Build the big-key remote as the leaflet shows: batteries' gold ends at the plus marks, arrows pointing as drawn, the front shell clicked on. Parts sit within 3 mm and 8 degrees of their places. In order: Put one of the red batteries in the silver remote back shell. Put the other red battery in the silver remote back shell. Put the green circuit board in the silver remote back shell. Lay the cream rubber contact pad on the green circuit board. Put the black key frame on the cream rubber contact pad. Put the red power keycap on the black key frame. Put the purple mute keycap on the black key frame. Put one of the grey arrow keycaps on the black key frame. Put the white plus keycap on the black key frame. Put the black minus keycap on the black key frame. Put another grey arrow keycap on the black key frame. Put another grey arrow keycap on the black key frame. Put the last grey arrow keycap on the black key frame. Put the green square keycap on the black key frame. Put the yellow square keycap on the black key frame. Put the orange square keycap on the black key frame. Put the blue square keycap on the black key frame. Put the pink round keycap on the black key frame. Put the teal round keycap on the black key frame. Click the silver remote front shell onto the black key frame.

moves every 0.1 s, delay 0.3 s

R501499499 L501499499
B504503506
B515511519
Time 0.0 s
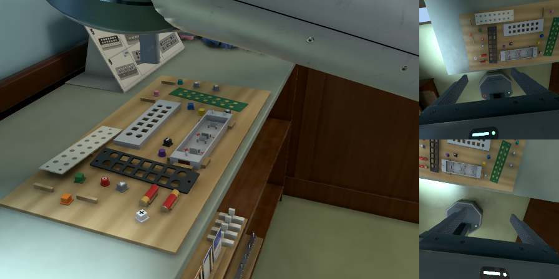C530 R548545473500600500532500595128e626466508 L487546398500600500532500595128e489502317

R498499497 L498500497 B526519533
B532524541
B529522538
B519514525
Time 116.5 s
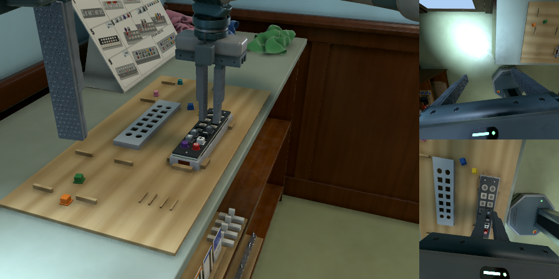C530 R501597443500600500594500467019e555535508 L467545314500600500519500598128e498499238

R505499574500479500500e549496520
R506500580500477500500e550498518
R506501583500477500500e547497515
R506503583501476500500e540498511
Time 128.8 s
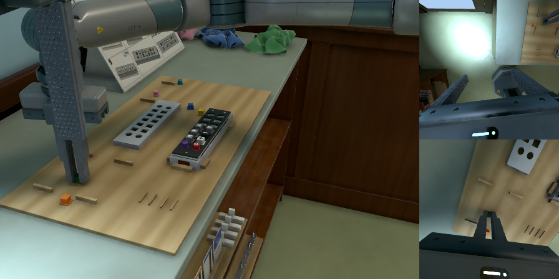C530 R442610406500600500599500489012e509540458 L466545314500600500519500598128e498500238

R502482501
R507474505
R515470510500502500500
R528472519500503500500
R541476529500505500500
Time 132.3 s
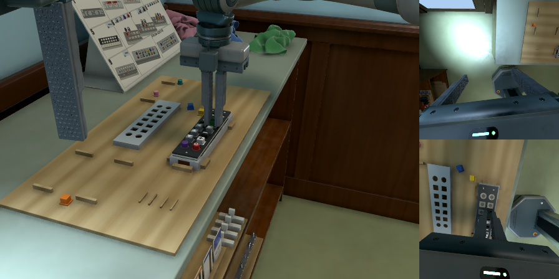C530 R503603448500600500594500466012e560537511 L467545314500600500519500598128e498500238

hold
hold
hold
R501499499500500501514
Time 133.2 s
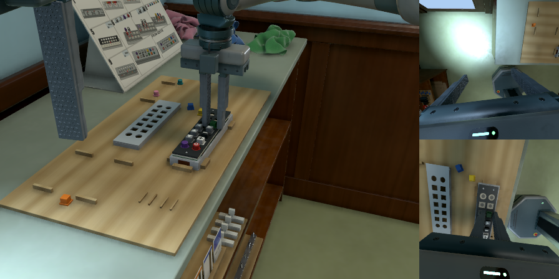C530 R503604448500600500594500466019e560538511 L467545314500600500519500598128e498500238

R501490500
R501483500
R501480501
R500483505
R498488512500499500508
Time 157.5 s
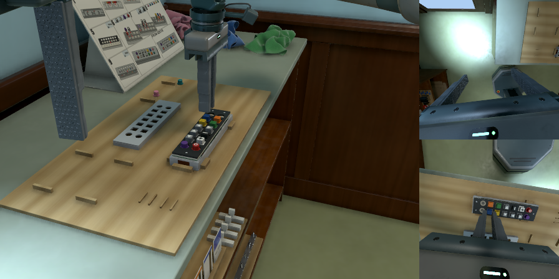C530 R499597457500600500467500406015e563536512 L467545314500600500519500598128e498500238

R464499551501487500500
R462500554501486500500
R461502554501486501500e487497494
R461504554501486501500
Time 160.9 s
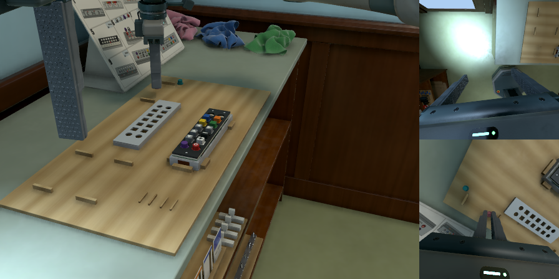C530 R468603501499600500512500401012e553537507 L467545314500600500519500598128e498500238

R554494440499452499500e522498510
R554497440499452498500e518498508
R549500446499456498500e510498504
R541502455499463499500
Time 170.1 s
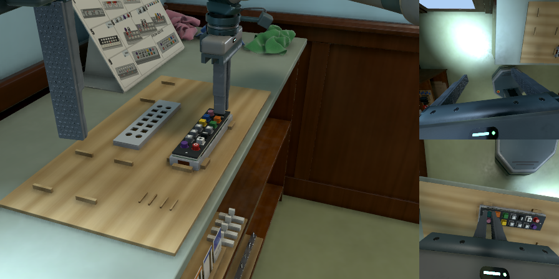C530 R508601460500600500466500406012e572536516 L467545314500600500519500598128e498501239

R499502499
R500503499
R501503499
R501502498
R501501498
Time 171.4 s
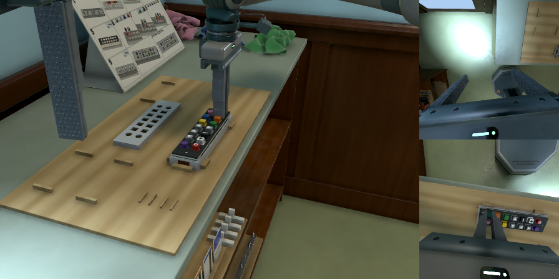C530 R507604460500600500466500406012e571537515 L467545314500600500519500598128e498501239

R501499500500500500503
R501497500
R501492499
R501486500
R501480500
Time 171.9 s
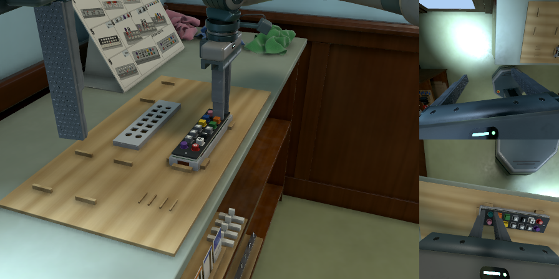C530 R507604460500600500466500406015e571537516 L467545314500600500519500598128e498501239

R498480500500497500500
R494484500500492500500
R485490500500483500540
R475494500500471500540
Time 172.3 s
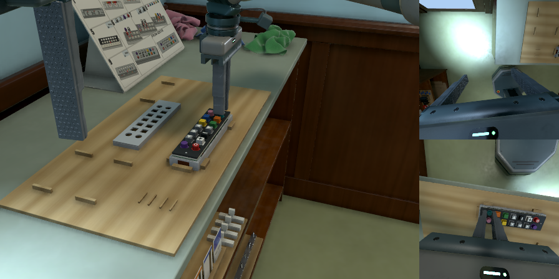C530 R507601460500600500466500406015e571536516 L467545314500600500519500598128e498501239

R465497501500461500540
R458498501500453500523e468499486
R455500501500449501500e466497484
R454501501500447501500
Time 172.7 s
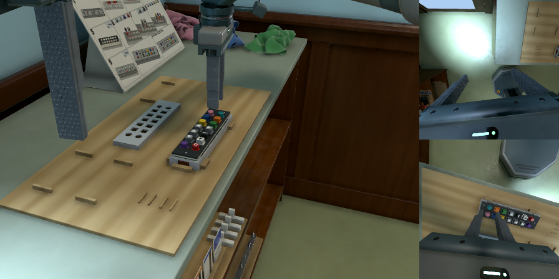C530 R503597460500600500483500401051e568535514 L467545314500600500519500598128e498501239

R453503501500447501500
R453504502500447501500
R457506502500450501500
R463508501500456501500
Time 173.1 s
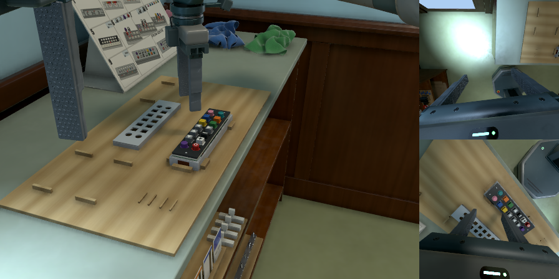C530 R488597461501600500539499408074e557535510 L467546314500600500519500598128e498501239

R471507501501466501500
R479506500501476501500
R487504500500485501500
R494502500500492501500
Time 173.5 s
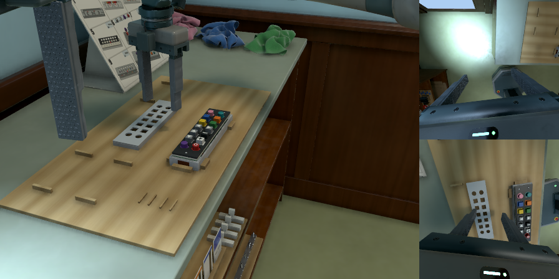C530 R473599462501600499583499445074e547536504 L466545314500600500519500598128e498501239

hold
hold
hold
R501510499e499502499 Le498497500
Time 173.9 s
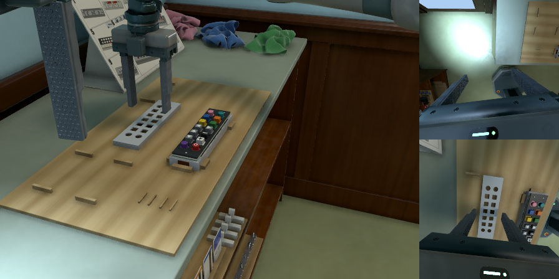C530 R467601462501600500594499465074e543537501 L467545314500600500519500598128e498501239

R501520499
R501525499
R501523499
R500516499
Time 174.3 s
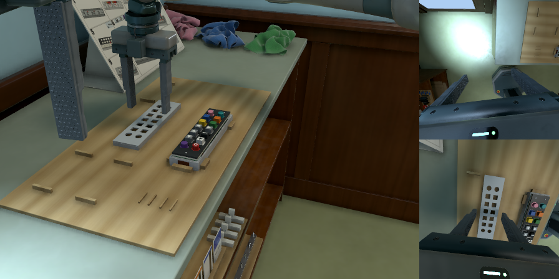C530 R467603462500600500594500466074e543537501 L467545314500600500519500598128e498500238

R501509499
hold
R501501500500500501475
R501500500
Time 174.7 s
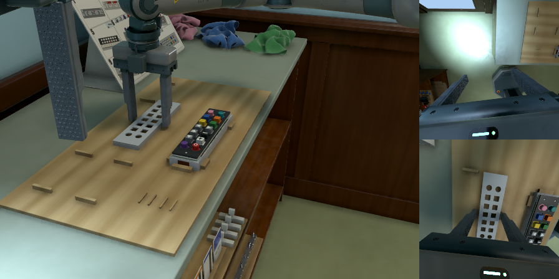C530 R467610461500600500594500466074e543540500 L466545314500600500519500598128e498500238

hold
hold
R501498500
R501492500
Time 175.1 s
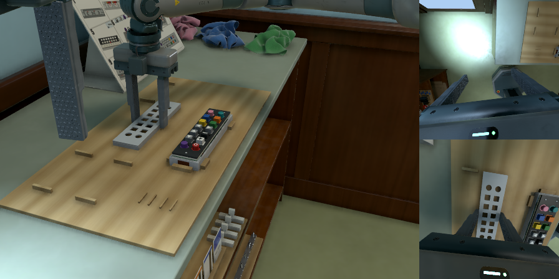C530 R467611461500600500594500466059e543540500 L467545314500600500519500598128e498500238

R501484500
R501473500
R502467499
R507468496
R514474492
R528482484
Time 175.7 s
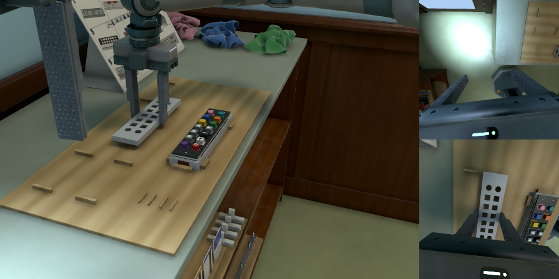C530 R467607461499600500594501466059e543539501 L466545314500600500519500598128e498500238

R542489476
R553494470
R558497467e517498511
R554500469
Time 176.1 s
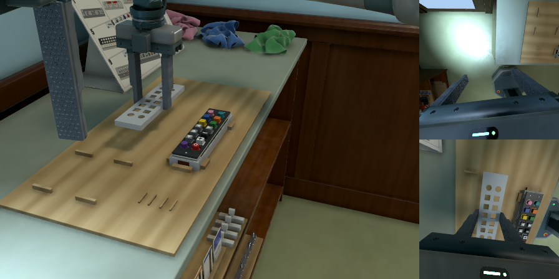C530 R471598459499600500594501466059e545535502 L466545314500600500519500598128e498500238

R546502473
R534506480
R524509486
R514511492
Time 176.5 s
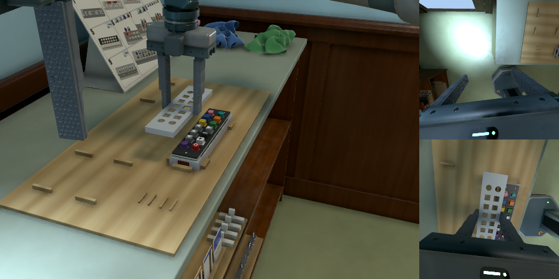C530 R488596449498600501594502466059e551534506 L467545314500600500519500598128e498500238

R507511496
R503509499
R501507500
R501504500
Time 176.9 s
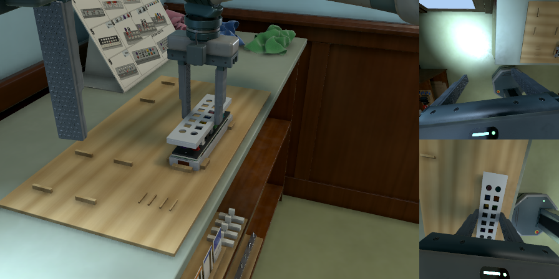C530 R498599443499600500594501466059e553536508 L467545314500600500519500598128e498500238

hold
hold
hold
R500500499
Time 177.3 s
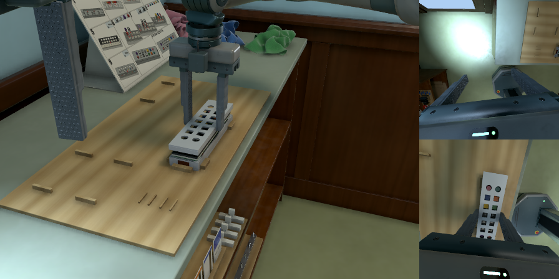C530 R498602443500600500594500466059e554537508 L467545314500600500519500598128e498500238

hold
R500501499
R501501499
R501502499
R501502499
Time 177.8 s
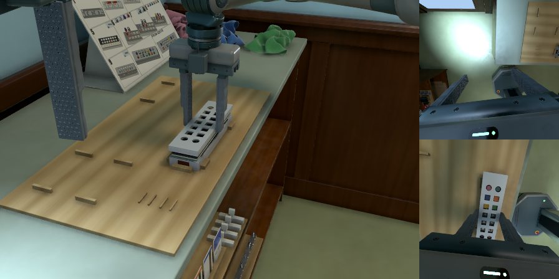C530 R498602443500600500594500466059e554537508 L467545314500600500519500598128e498500238

R501502500
R501502500
R501502500
R501502500
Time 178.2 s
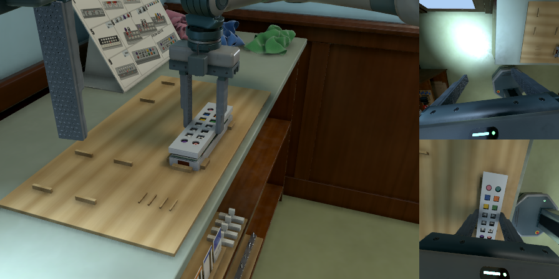C530 R498603443500600500594500466059e553538507 L467545314500600500519500598128e498500238

hold
hold
R501500500
hold
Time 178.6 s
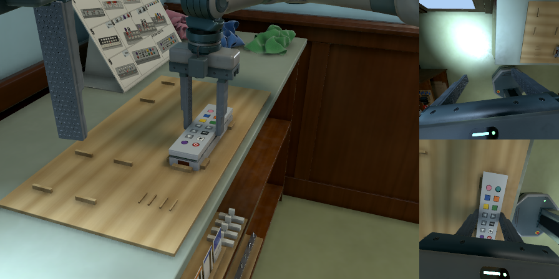C530 R498605443500600500594500466059e554538507 L467545314500600500519500598128e498500238

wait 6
R501500500
R501501500
R501503500
R501503500
R501503500
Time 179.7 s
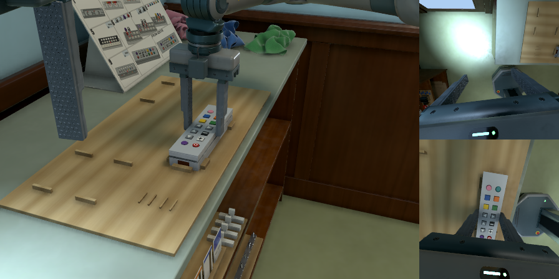C530 R498605443500600500594500466059e554539507 L467545314500600500519500598128e498500238

hold
R500503500
hold
R500501500
R500499500
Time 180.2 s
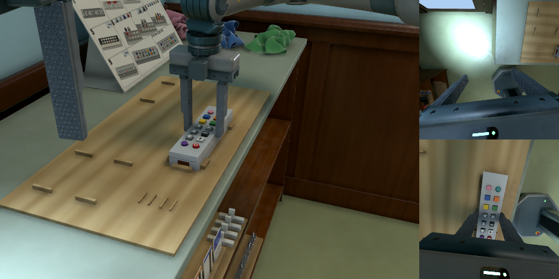C530 R498606443500600500594500466059e554539507 L467545314500600500519500598128e498500238

R501497500
R501495500
hold
hold
R501497500
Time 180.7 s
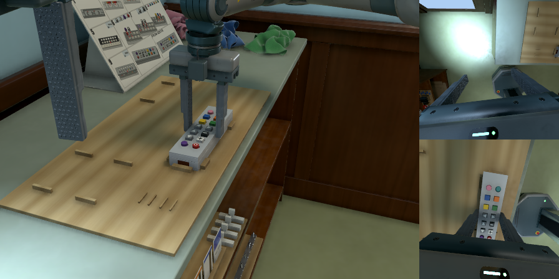C530 R498606443500600500594500466059e554539507 L466545314500600500519500598128e498500238

hold
hold
R501499500
R501501500
hold
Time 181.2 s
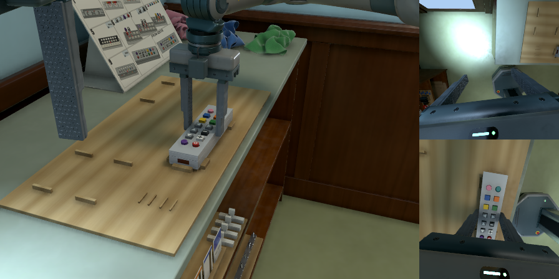C530 R498605443500600500594500466059e554539508 L467545314500600500519500598128e498500238

R501501500
hold
R501500500499500500517
hold
hold
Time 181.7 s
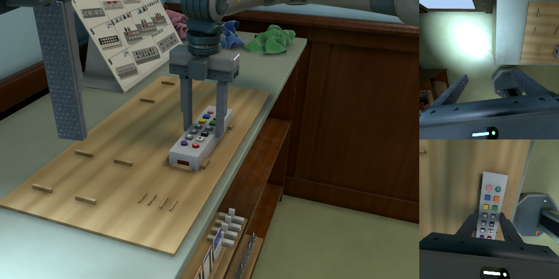C530 R498606443499600500594500466059e554539507 L467545314500600500519500598128e498500238

hold
hold
R501496500
R501492500
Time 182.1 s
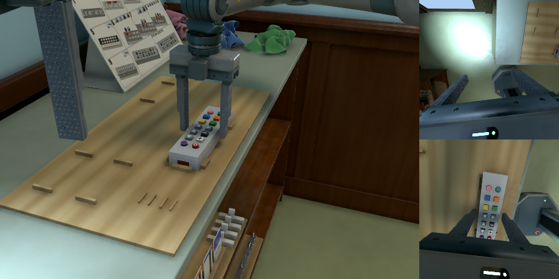C530 R498606443500600499594500466076e554539508 L467545314500600500519500598128e498500238

R501484500
R501476499
R505465498
R510457496
R517453494e500475501
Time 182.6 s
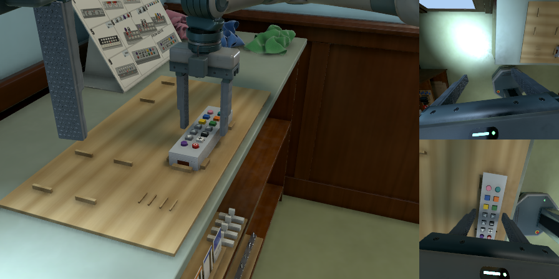C530 R498604443500600499594500466076e554538508 L467545314500600500519500598128e498500238

R521455493
R522464493
R520475493
R513486496
